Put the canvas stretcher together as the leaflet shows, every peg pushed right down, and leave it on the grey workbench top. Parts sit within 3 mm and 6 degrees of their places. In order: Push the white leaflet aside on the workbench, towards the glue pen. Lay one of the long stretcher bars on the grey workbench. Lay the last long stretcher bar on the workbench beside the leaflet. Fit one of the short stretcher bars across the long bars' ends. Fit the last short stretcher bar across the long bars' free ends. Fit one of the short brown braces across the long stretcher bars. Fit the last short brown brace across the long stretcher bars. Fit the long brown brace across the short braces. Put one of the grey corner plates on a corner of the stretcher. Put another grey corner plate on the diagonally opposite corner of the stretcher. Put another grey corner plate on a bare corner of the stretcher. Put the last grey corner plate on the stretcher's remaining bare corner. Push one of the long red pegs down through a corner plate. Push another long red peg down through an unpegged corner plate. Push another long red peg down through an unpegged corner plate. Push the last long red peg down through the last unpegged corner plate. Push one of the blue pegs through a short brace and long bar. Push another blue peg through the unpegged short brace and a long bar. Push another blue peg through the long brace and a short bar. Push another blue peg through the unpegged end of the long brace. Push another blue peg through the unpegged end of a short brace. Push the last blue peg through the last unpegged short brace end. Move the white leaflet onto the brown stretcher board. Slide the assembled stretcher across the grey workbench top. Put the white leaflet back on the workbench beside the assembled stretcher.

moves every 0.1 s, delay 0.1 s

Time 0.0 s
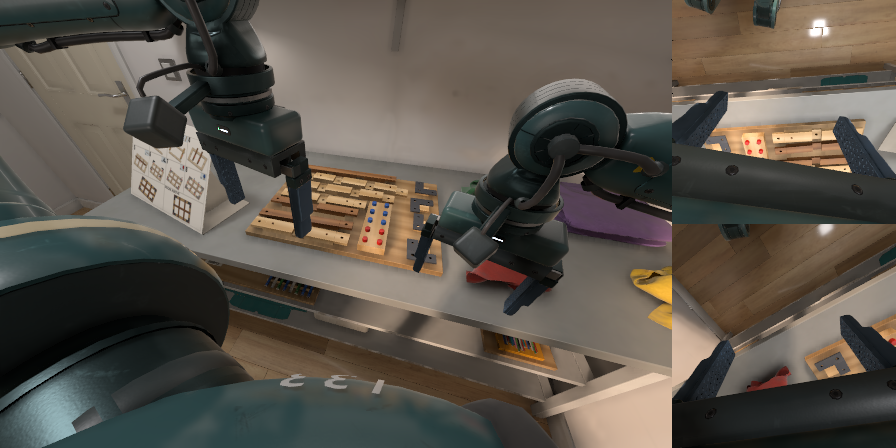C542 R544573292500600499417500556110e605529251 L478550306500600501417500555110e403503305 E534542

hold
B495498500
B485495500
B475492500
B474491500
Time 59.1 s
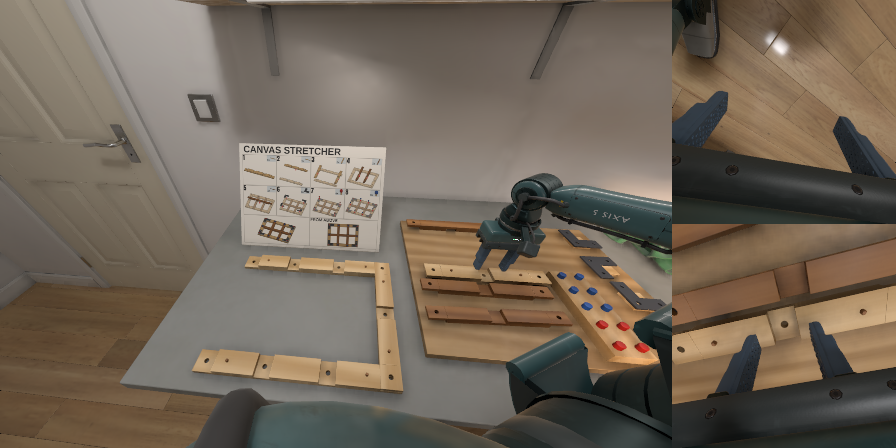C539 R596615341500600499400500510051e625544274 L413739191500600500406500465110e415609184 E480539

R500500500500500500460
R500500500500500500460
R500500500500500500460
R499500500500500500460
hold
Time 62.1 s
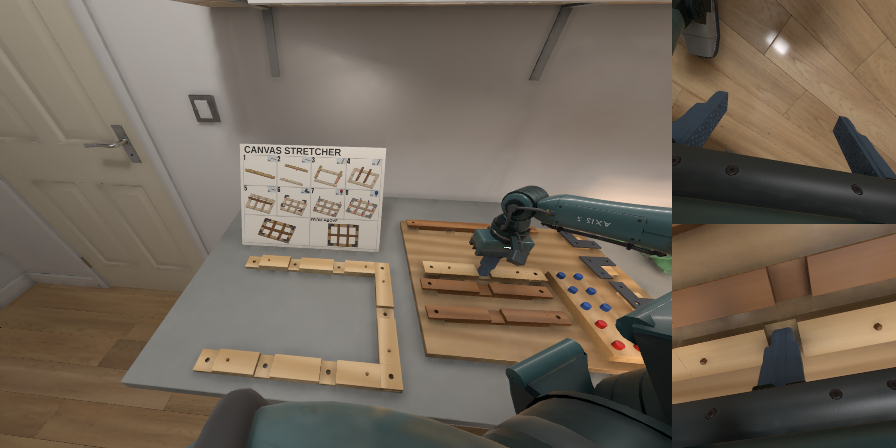C539 R596623343500600499400500510000e624544279 L413739191500600500406500465110e415609185 E480539

R502492503
R501482501
R500477500
R500485500
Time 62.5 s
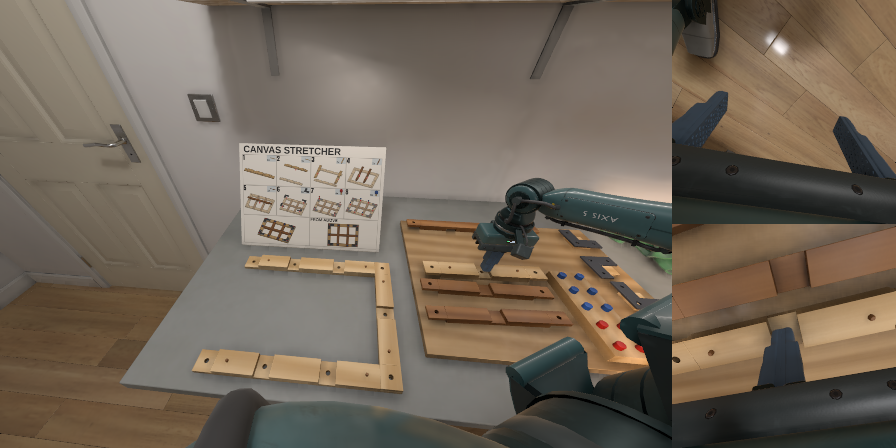C539 R596617343500600499400500510000e624543277 L413739191500600500406500465110e415609184 E480539

hold
hold
hold
R500490500500500500540
R501482500500501500540
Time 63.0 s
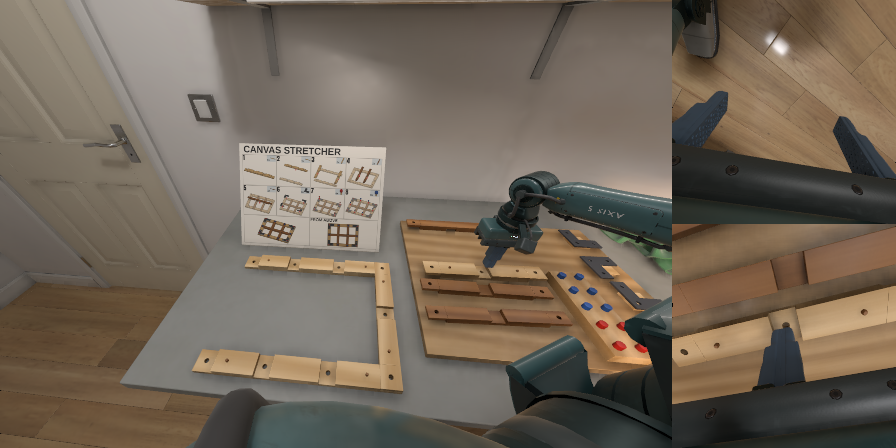C539 R596615343500600499400500510000e624543276 L413739191500600500406500465110e415609184 E480539

R503486500500507500540
R505495500500514500540
R506500500500517500540
R505500500500517500540
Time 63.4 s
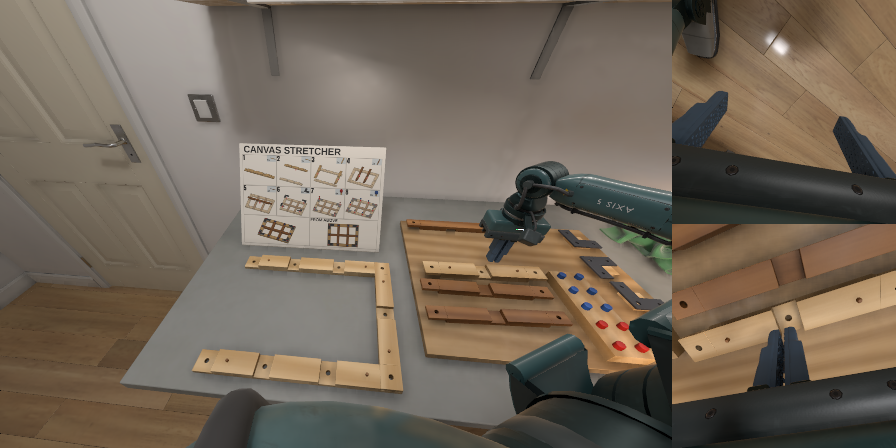C539 R597610343500600499402500520008e625543275 L413739191500600500406500465110e415609184 E480539

R505500500500517500535
R505500500500517500500
R505501500500517500500
R505500500500517500500
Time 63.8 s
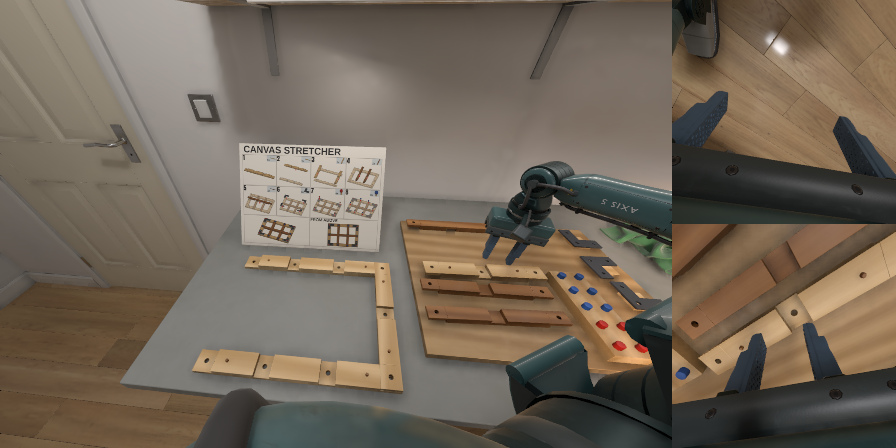C539 R600610343500600499410500544044e625543274 L413739191500600500406500465110e415609184 E480539

R505500500500517500500
R504500500500517500500
R504500500500517500500
R505500500500517500500
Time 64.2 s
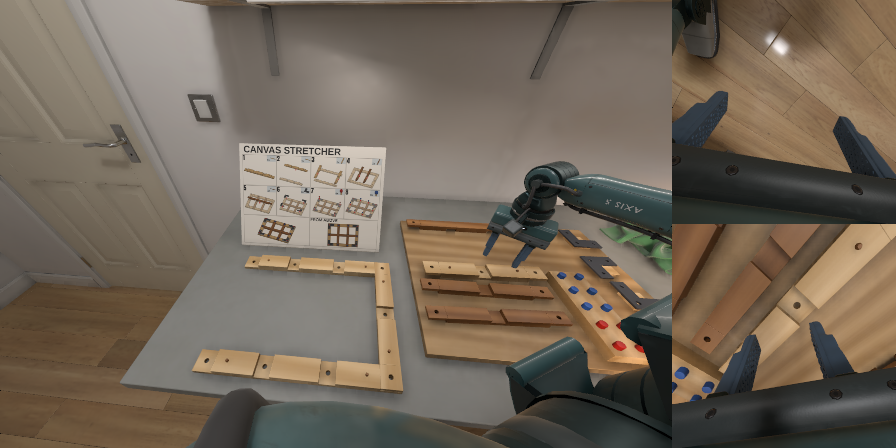C539 R602610343500600499425501566052e625543273 L413739191500600500406500465110e415609184 E480539

R505501499500517500500
R505501500500517500500
R505501500500517500500
R504501500500517500500
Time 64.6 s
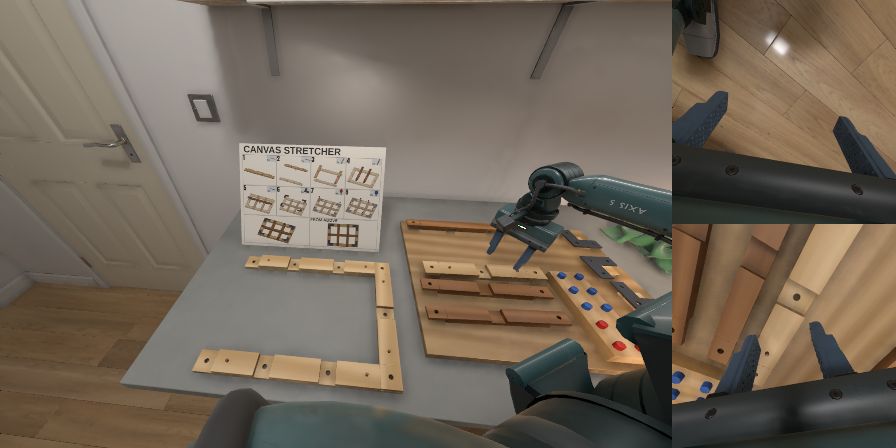C539 R604610343500600499444501583052e626543273 L413739191500600500406500465110e415609184 E480539

R504502500500517500500
R504502500500517500500
R504503500500517500500
R504503500500517500500
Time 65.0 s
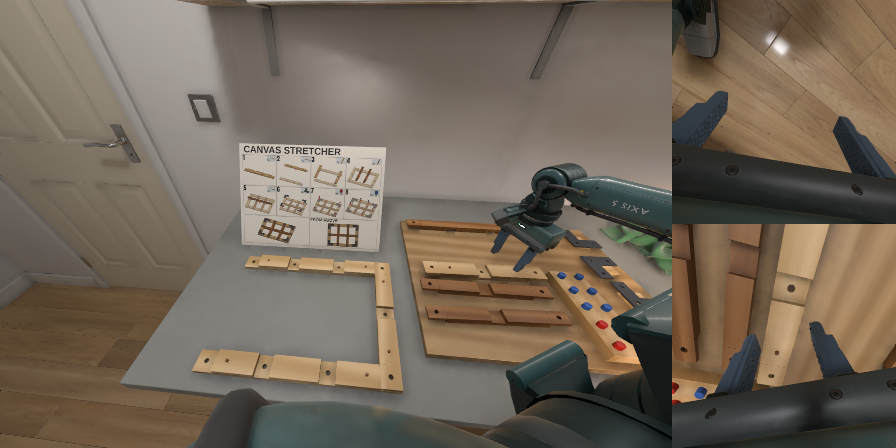C539 R606611343500600499467501595052e626543272 L413739191500600500406500465110e415609184 E480539

R503504500500517499500
R502505500500517499500
R501508500500517500500
R500509500500516500500
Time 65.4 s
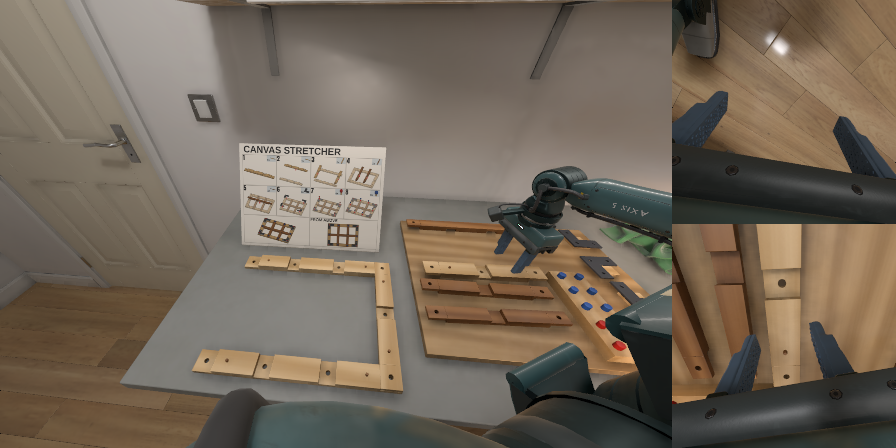C539 R607613343500600499493501600052e626543272 L413739191500600500406500465110e415609184 E480539

R500506500500510500500
R500502500
hold
hold
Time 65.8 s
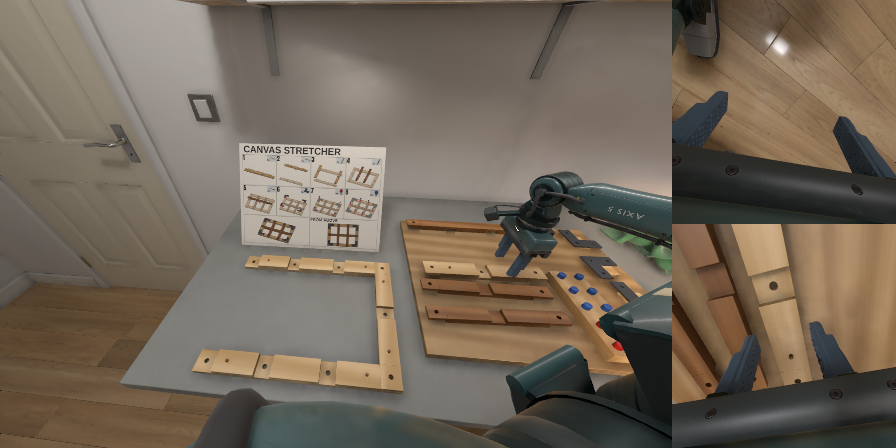C539 R607615343500600499509501600052e625543273 L413739191500600500406500465110e415609184 E480539

R500509500
R500518500
R500522500
R500519499
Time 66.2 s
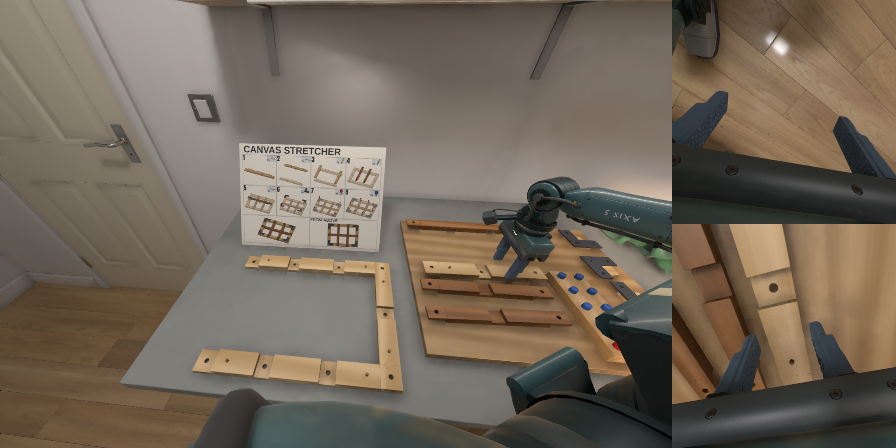C539 R607619343500600499508501600052e625543274 L413739191500600500406500465110e415609184 E480539

R500511499
R500504500
hold
hold
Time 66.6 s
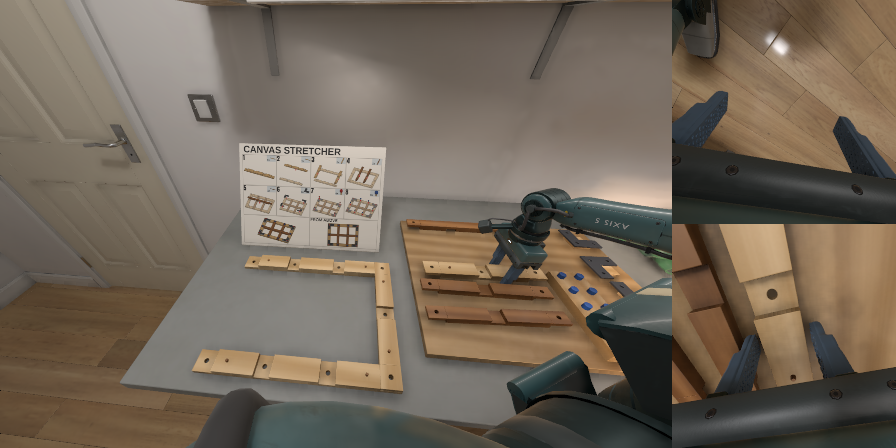C539 R607624343500600499508501600052e625543275 L413739191500600500406500465110e415609184 E480539

R500500500500500500460
R500500500500500500460
R500500500500500500460
R500500500500500500460
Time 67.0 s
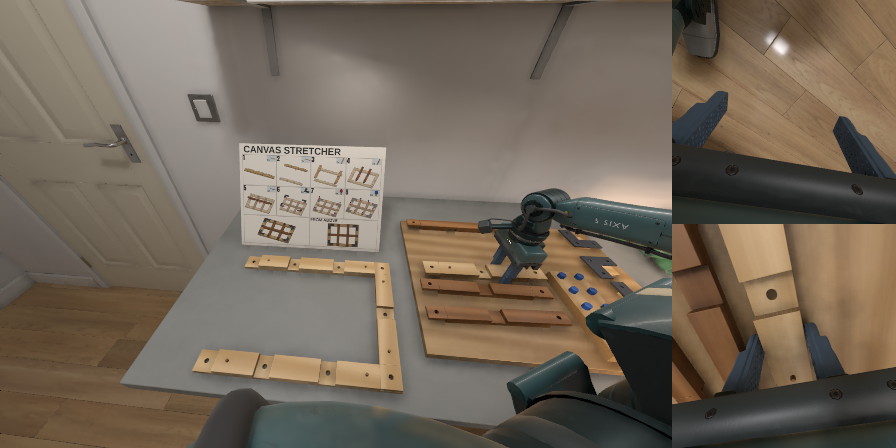C539 R607624343500600499508501600040e625543275 L413739191500600500406500465110e415609184 E480539

R500498500
R500487500
R497475500500499500500
R481472499500494500500
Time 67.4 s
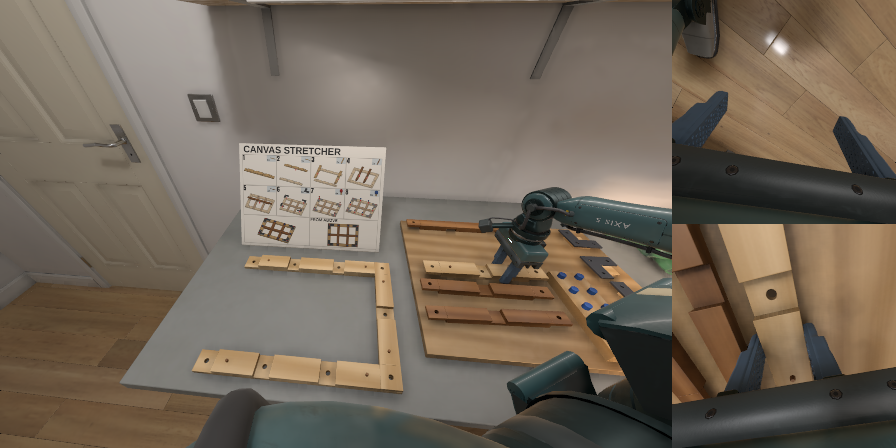C539 R607622342500600499508501600039e625543274 L413739191500600500406500465110e415609184 E480539

R464476498500489500500
R453485498500487500500
R449493498500486501500
R447498498499486501500
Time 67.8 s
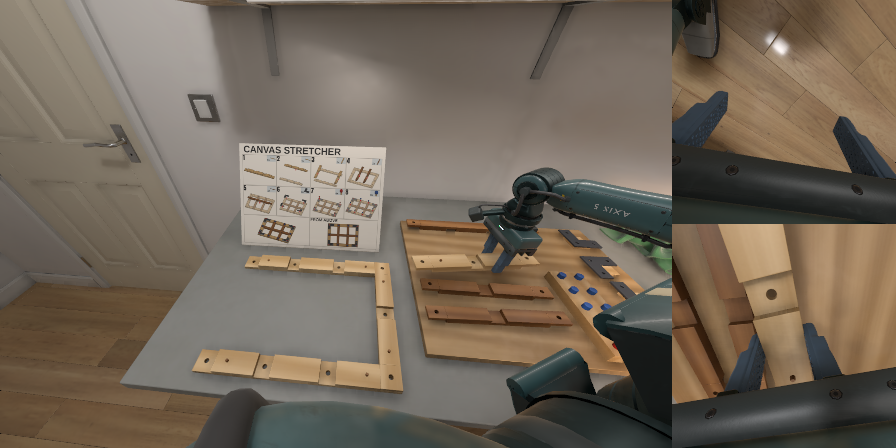C539 R594612342501600499495501600039e624543276 L413739191500600500406500465110e415609184 E480539

R447500498499487501500
R447500498500486500500
R447500497500486501500
R447500497500486501500e481498531
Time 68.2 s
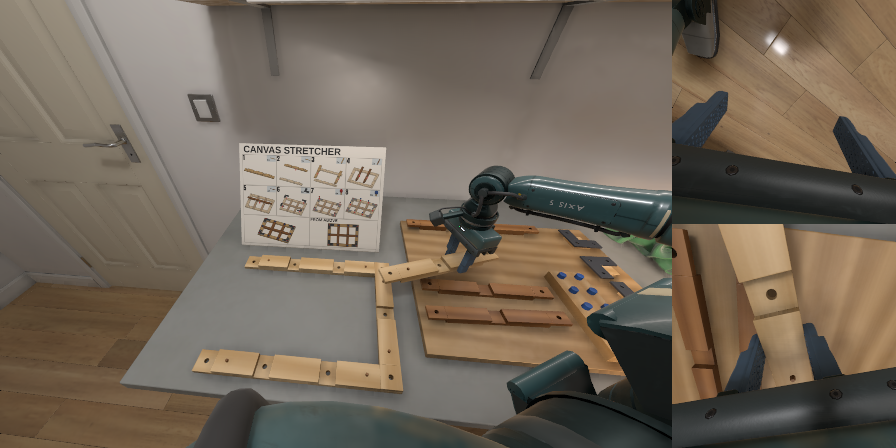C539 R571612341501600499474501597039e619543287 L413739191500600500406500465110e415609184 E480539

R447500497500487501500e476497533
R447499498500487500500e473498534
R446500497500486500500e469498533
R447499498500486501500
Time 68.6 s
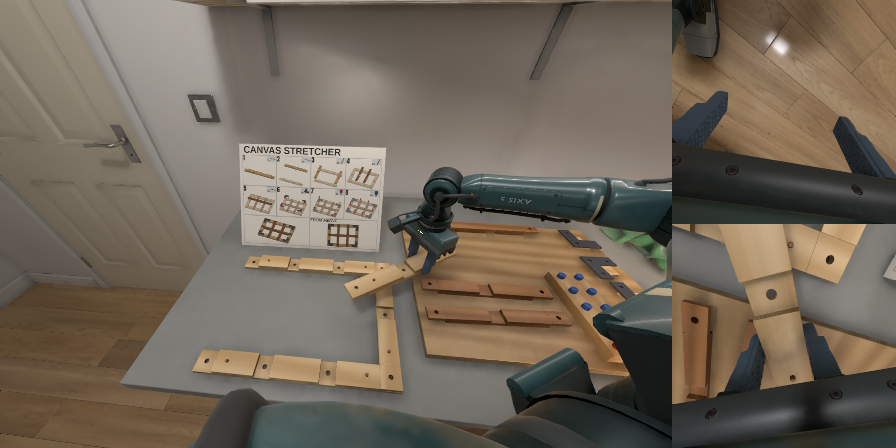C539 R548612340501600499455502589039e609542301 L413739191500600500406500465110e415609184 E480539

R447499498500486501500
R447500497500486501500
R447500497500487501500
R447500497500487501500
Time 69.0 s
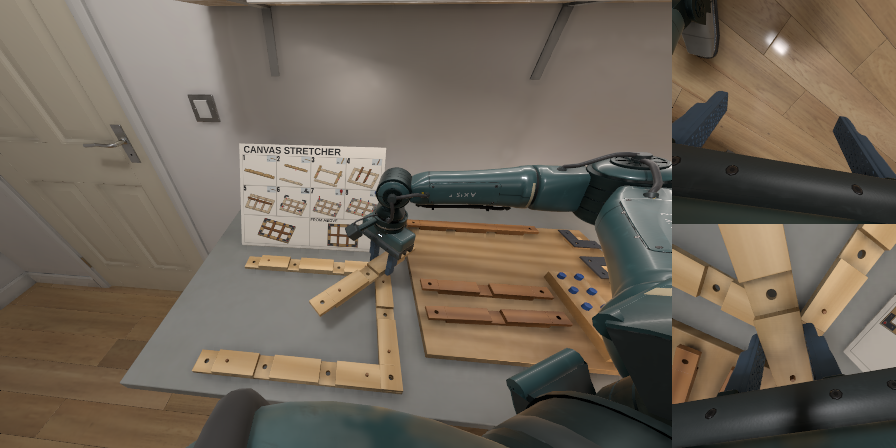C539 R525612339500600499437501578039e594542314 L413739191500600500406500465110e415609184 E480539

R447500497500486500500e454499521
R447499498500486500500e452498517
R447499498500486501500e451500514
R448500497500486501500
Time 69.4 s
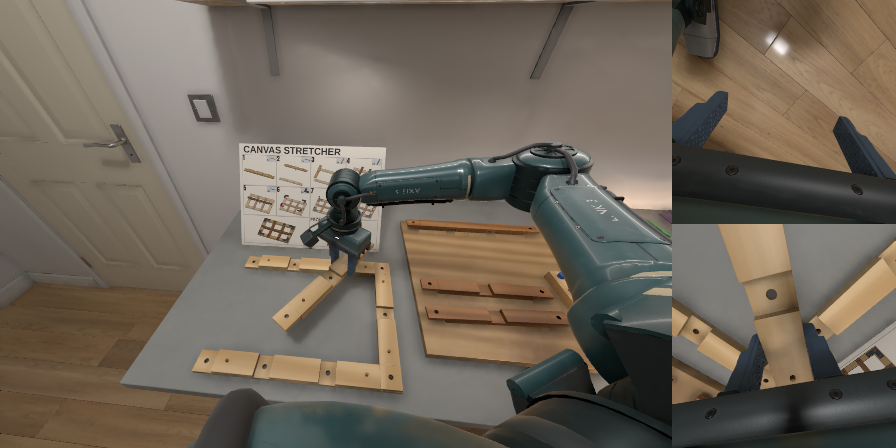C539 R502612338501600499423502563039e573542323 L413739191500600500406500465110e415609184 E480539

R447500497500486501500
R446499498500487501500
R447499498500487501500
R447500497500486500500
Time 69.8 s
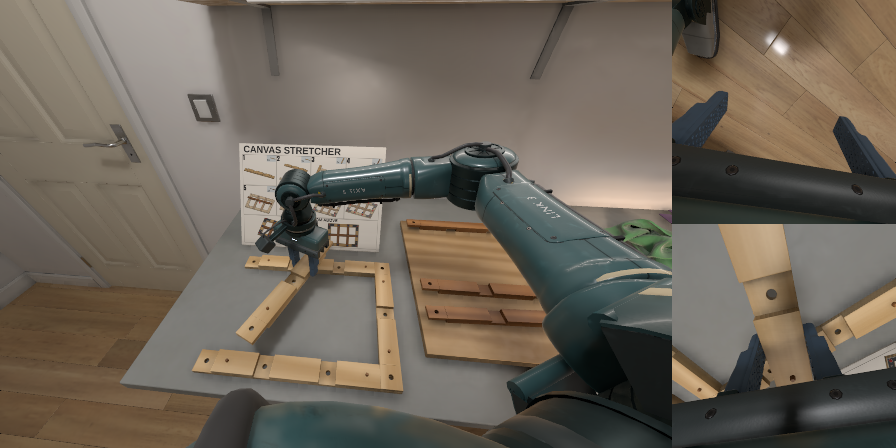C539 R479612338500600498411501546039e552544326 L413739191500600500406500465110e415609184 E480539

R447500497500486500500
R447502498500486501500
R449505498500487501500
R454512498501486501500
